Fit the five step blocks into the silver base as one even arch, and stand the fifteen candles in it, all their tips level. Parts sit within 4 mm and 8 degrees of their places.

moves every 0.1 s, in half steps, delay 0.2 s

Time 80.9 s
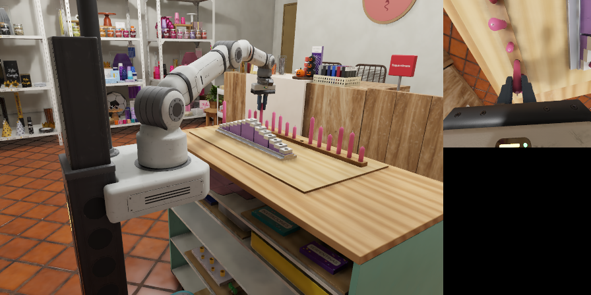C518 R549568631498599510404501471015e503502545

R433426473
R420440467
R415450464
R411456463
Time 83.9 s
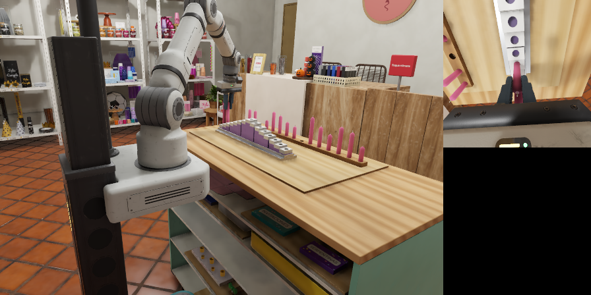C518 R507568613495599509414500448015e481467531

R500500500500500500519
hold
hold
hold
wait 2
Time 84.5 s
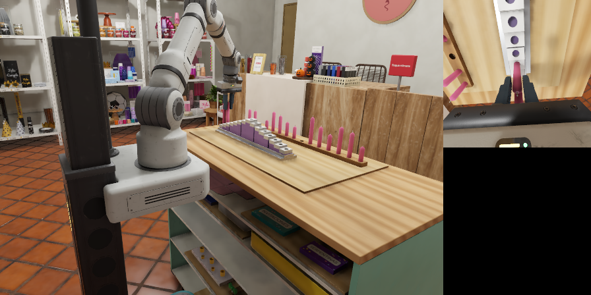C518 R507568613495599509414501448029e481467531

R500486500
R500464500
R502436499
R507414498
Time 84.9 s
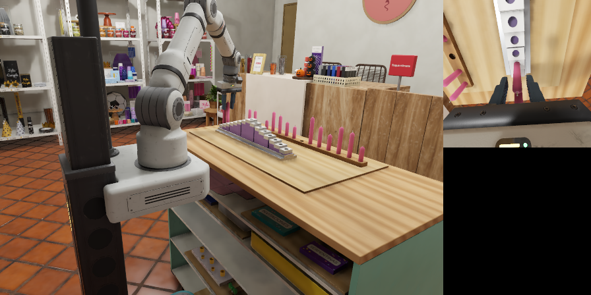C518 R507566613495599509414501448034e480466530

R525408499498500499500
R551416497496500499500
R578442497495500496500
R599470494495500496500
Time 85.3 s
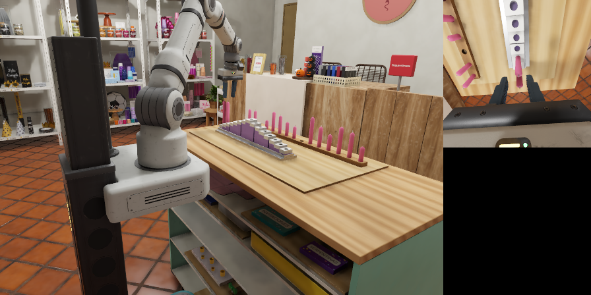C518 R510549613495600509414501448034e481463526

R607494495495500496500
R609506495495500496500
R607512495495500496500
R608514493495500496500
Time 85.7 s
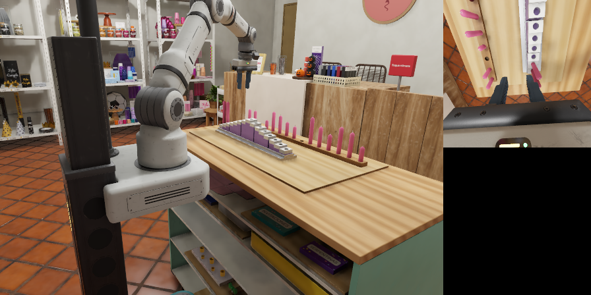C518 R528544612497600506414500448034e488467528

R604526494495500496500
R595544495495500496500
R576566496
R552586498
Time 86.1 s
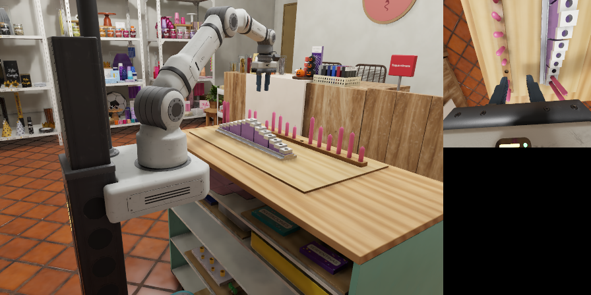C518 R552548611499600501414500448034e503483534

R528598497
R511602499501500498500
R502588501
R500570500
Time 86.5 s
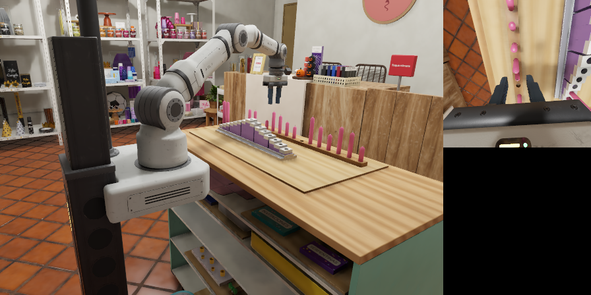C518 R562566610500600500414500448034e508492537

R498542499
R498520499
hold
hold
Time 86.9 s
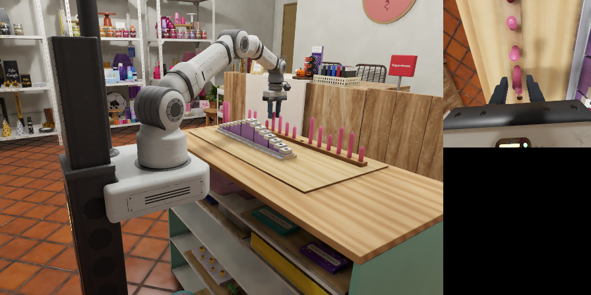C518 R562579610500600500414500448034e509495538

R500498500500500500476
hold
hold
hold
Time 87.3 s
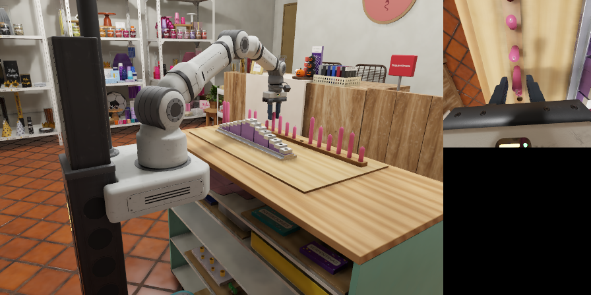C518 R562579610501600500414501448028e509495538

hold
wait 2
R500492500500500500494
R498484499
R498460499
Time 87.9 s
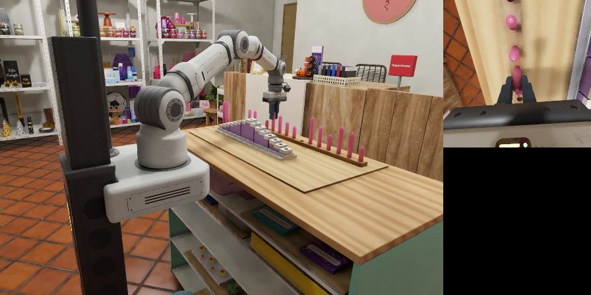C518 R562579610501600500414501448015e509495538

R492440500500502500500
R469422498500506500500
R443420495500510500500
R419426492500514500500
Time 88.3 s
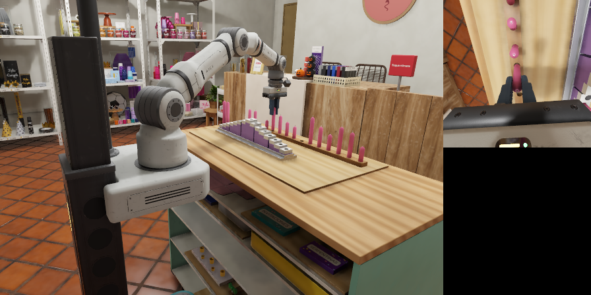C518 R561570610501600500414501449015e506490536

R409438491500514500500
R405446492499512502500
R404448494499512502500
R403450492499514502500
